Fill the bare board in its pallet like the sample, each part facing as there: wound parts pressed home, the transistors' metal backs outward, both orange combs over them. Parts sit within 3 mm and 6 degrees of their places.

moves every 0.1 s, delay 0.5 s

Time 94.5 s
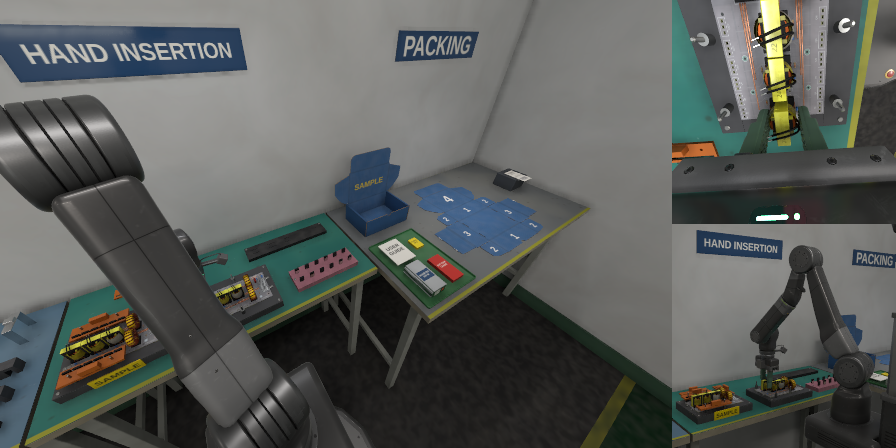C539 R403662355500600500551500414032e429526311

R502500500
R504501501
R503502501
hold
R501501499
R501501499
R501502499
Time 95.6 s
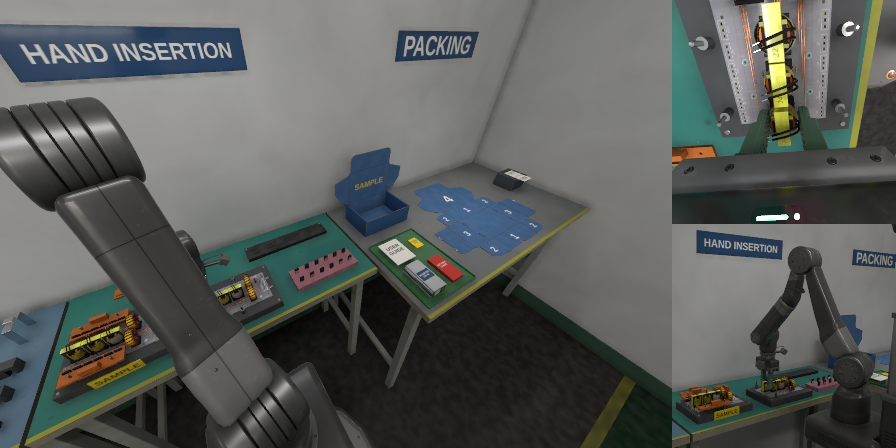C539 R404663355500600500551500414032e429526312

hold
R501503499
R501505499
R501507499
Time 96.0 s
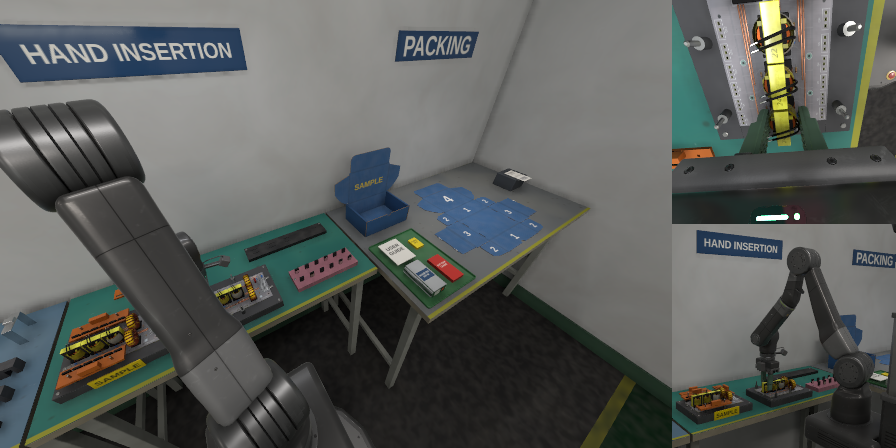C539 R404664355500600500551500414032e428527313

R501509499
R501510499
R501511499
R501512499
R501513499
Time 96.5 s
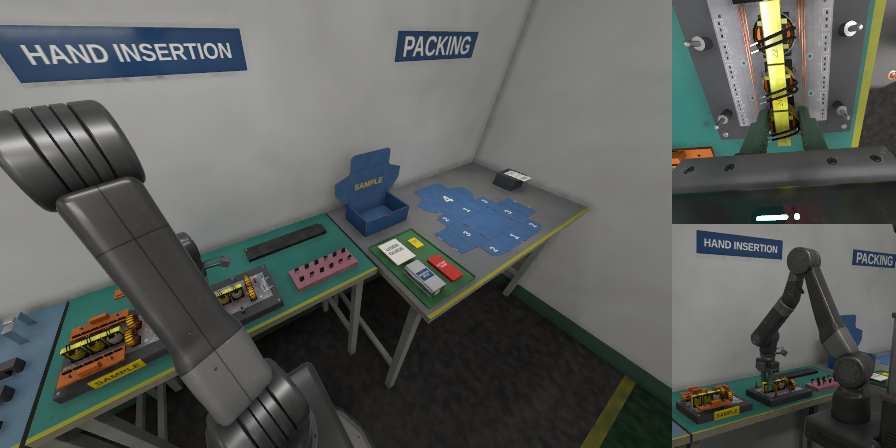C539 R404664356500600500551500414032e428527313

hold
hold
R501508499
R501505499
R501502499
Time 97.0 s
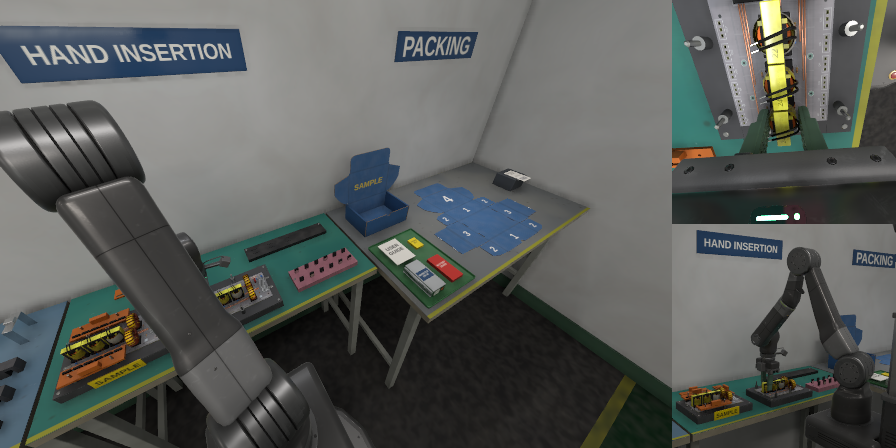C539 R403665356500600501551501414032e427527314

R501499499
R501498499
R501497499
hold
hold
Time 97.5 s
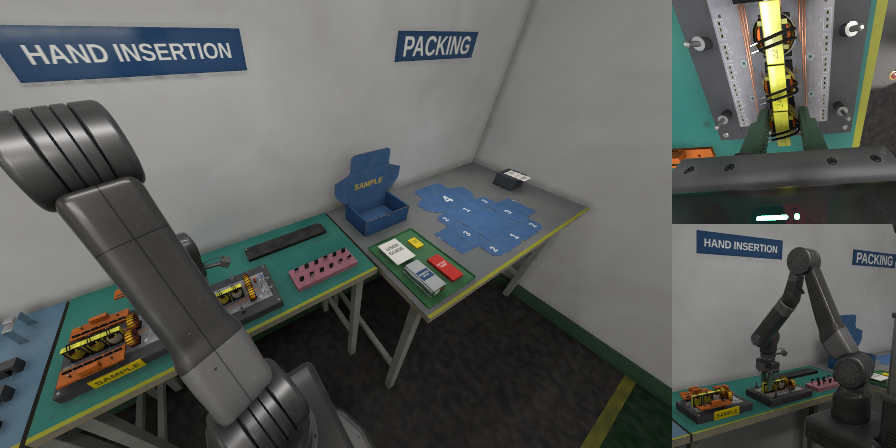C539 R404664356500600501551501414032e428527313

R501499499500500500500
hold
hold
hold
R501499499500500500512
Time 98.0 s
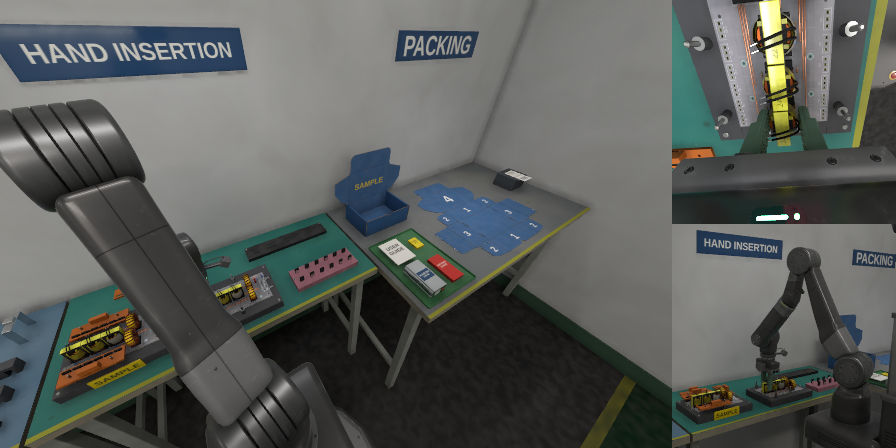C539 R404664355500600501551501414032e428527313

hold
hold
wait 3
R500497500499500500500
R500490500
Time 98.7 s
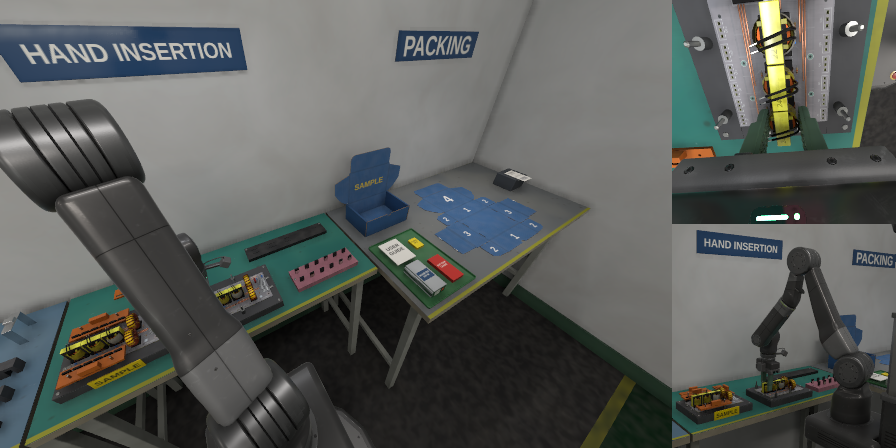C539 R404665355499600501551501414032e428527313

R501481500
R503472500
R510467503
R524466509
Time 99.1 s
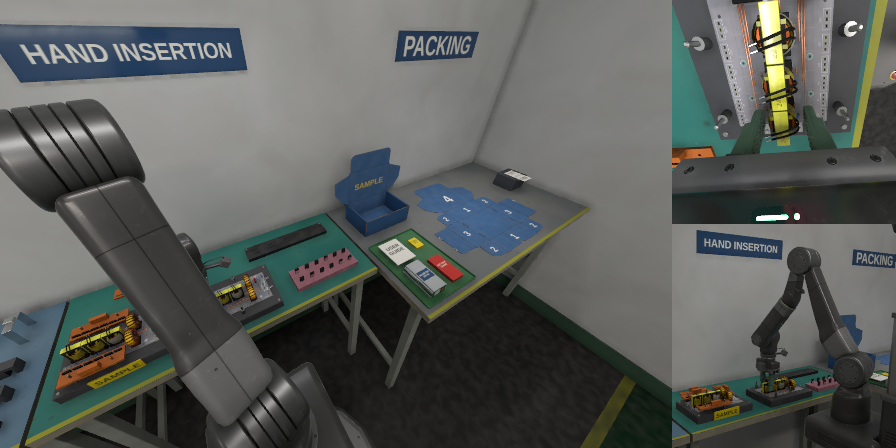C539 R404664355500600501551501414044e429527313

R538470515500500499470
R547480518
R551491520
R552499521
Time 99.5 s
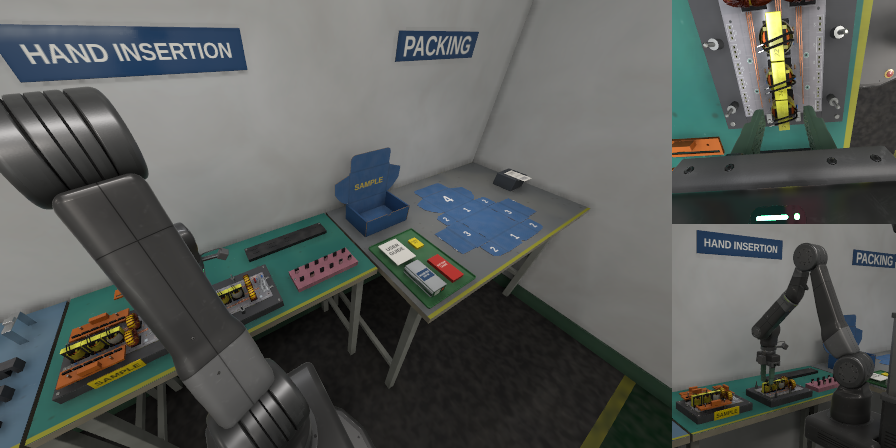C539 R406653356499600500551501414044e436522307

R552503521
R552506521
R552509521
R552512521
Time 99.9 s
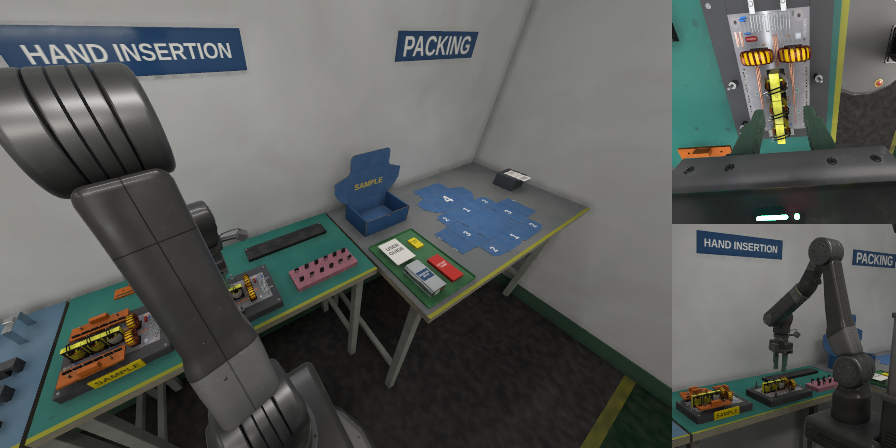C539 R424644364500600500551500414044e448518305

R550515520
R547519519
R541522517
R530524512
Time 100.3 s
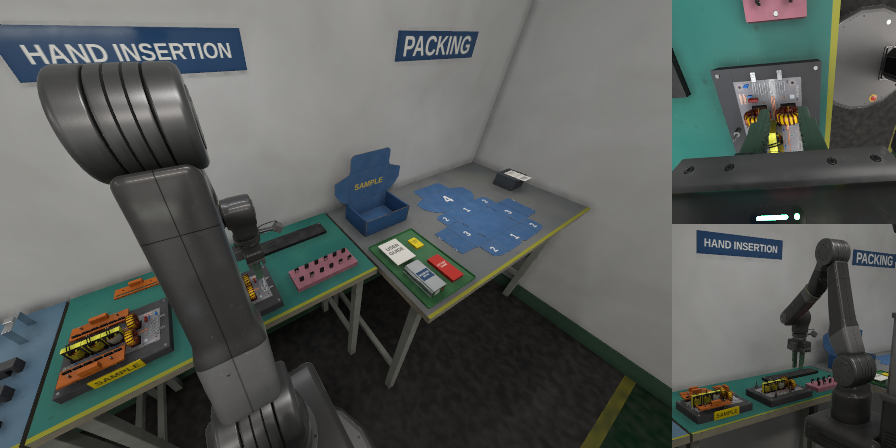C539 R447646372500600500551500414013e455518312

R517523507
R507518503
R502511500
R500505499
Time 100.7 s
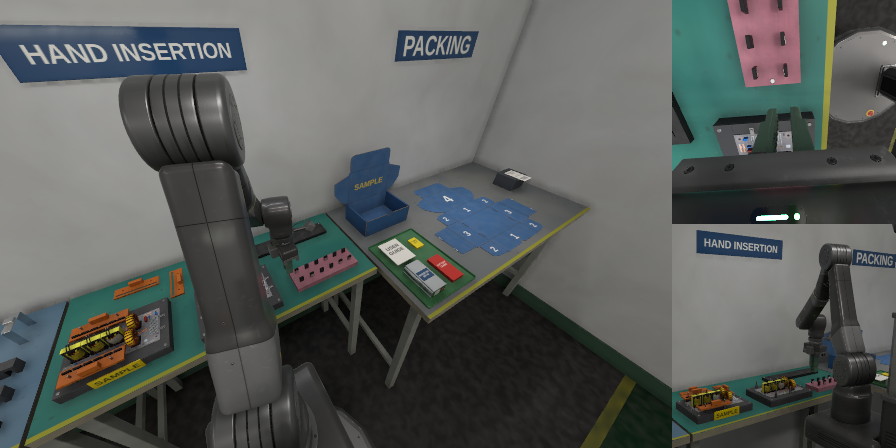C539 R467654380500600500551500414014e461522323

R500501499
hold
hold
R500504499
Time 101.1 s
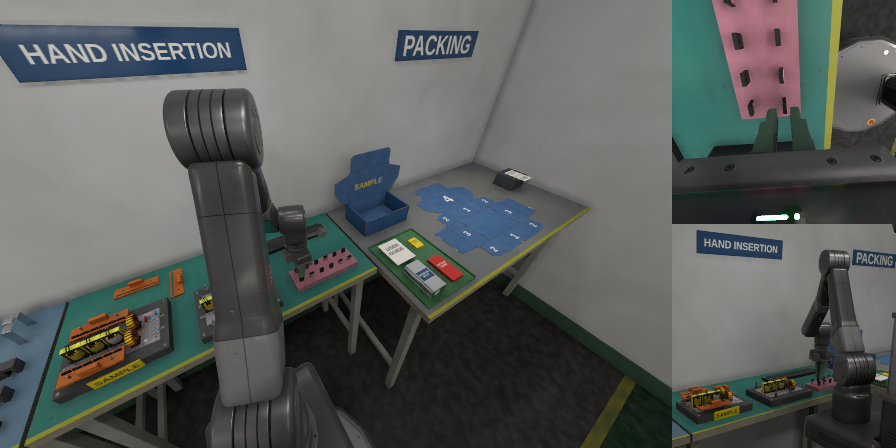C539 R471662382500600500551500414014e462527331

R500508499
R500509499
R500508499
R500506499
R500503499
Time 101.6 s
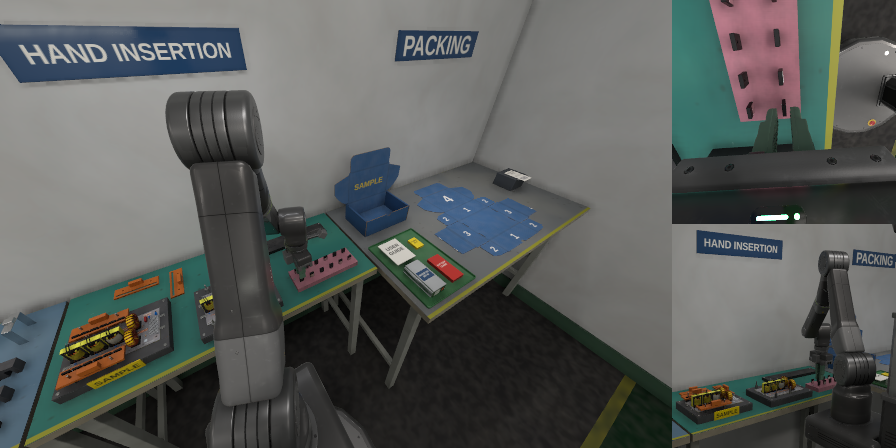C539 R471663383500600500551500414014e462527332

R500501499
hold
R500500499
R500500499500501500486
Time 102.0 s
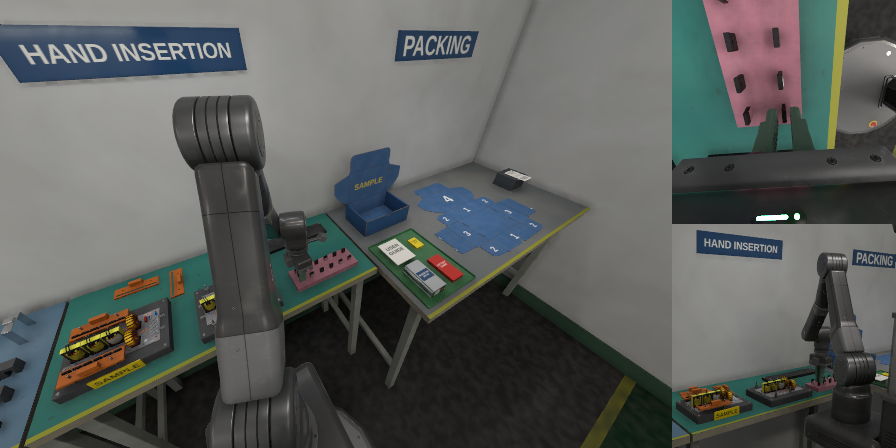C539 R471667382500600500551500414014e462529335

hold
hold
hold
hold
hold
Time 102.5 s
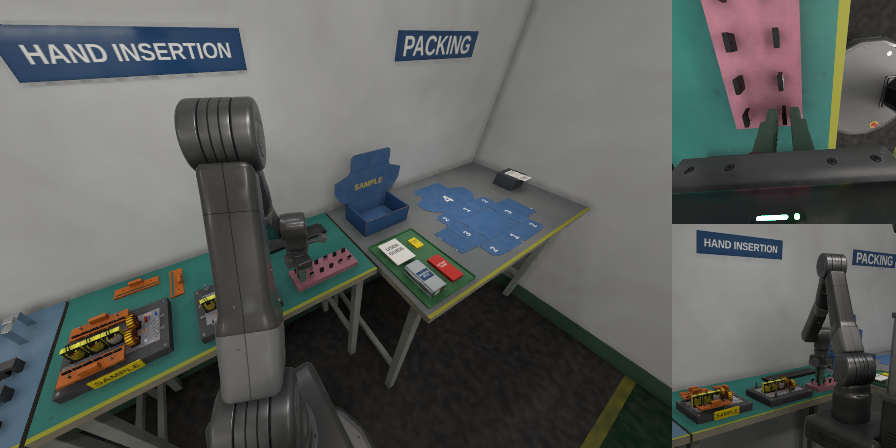C539 R471667382500600500551500414014e462529335

R500498498
R500493498
R499486498500498500500
R495478496500493500500
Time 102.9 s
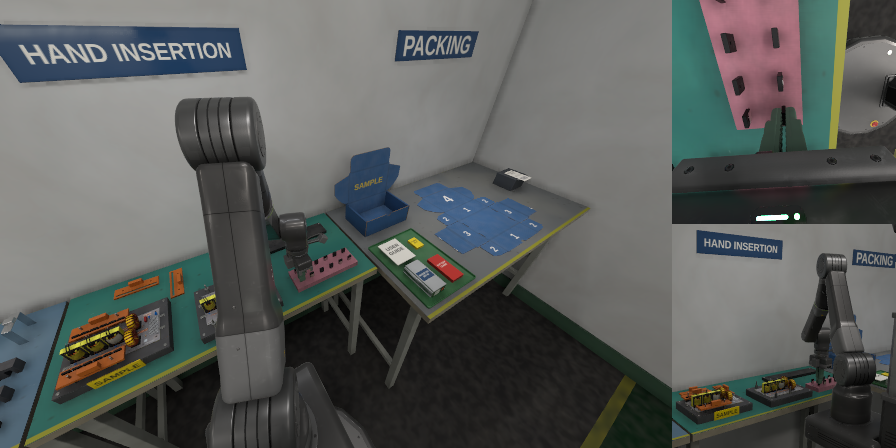C539 R471667383500600500550500414004e462529335

R490472493500486500500
R482473488500475500500
R476477484500466500500
R473483482500463500500
R473487482500462500500
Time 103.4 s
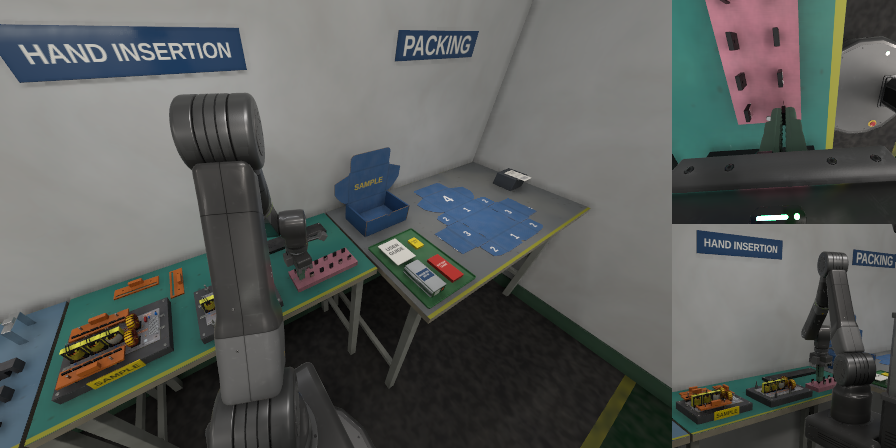C539 R471662382500600500554500416004e462526330

R473491482499462500500
R473493483499462500500
R473494483500461501500
R473495482500461501500
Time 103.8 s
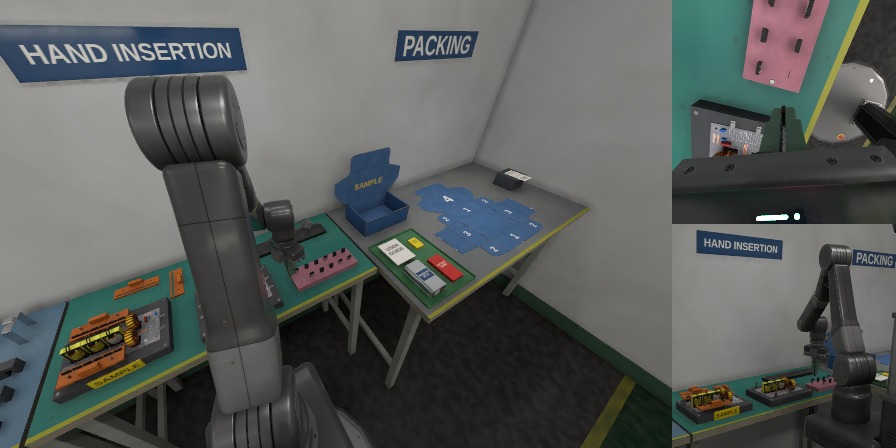C539 R461652376500600501586500449004e459521319

R473496482500462500500
R473497483500462500500
R473498483499462500500
R473499483499462500500
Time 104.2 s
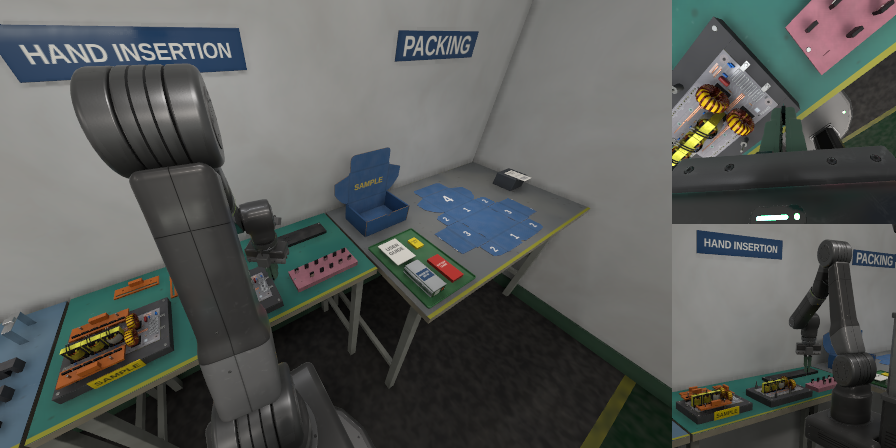C539 R450649369500600500600500504004e456518311

R473499483500462501500
R473500483500461501500
R474501482500461500500
R474502482500462500500
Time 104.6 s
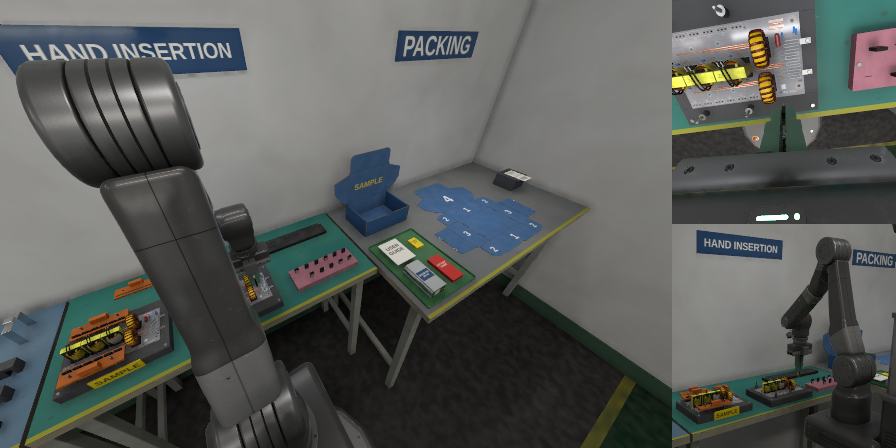C539 R438648362501600500581500558004e452517306

R474504483500462501500
R474506483499462501500
R474510483499463500500
R475513484500465500500
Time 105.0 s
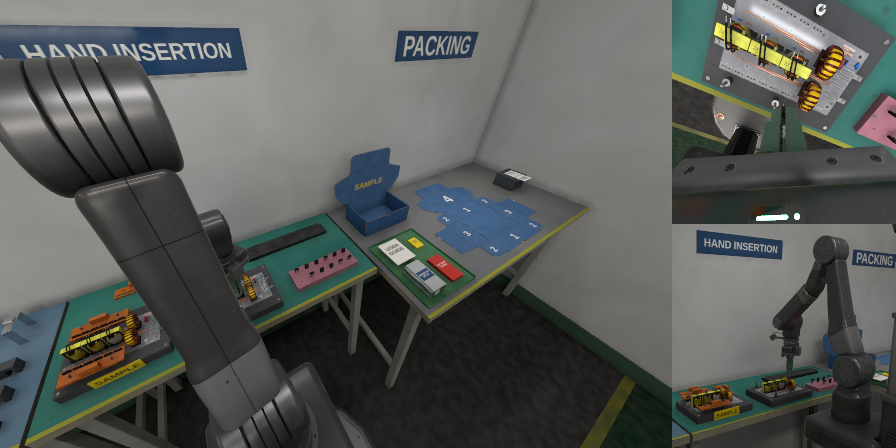C539 R426648355501600500535500594004e449517302

R480519488500472500500
R487522491500481501500
R494519495500490501500
R499512498
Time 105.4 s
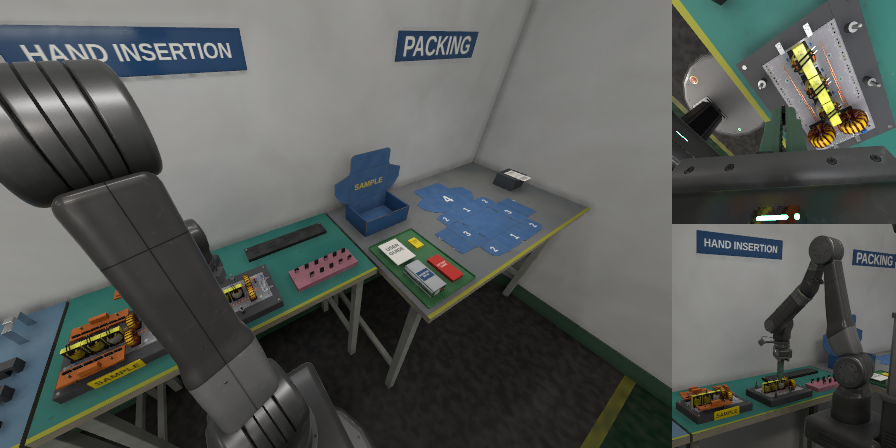C539 R414651347500600500479500598004e443518301

R501505500500499500500
R501501500
hold
hold
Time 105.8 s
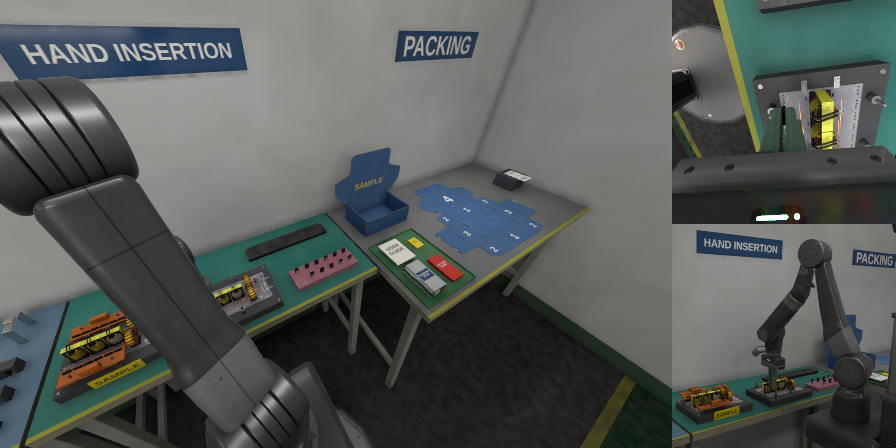C539 R408659343500600500450500587004e434521303

R500502500
R500505500
R500505499
R501504499
R501503499
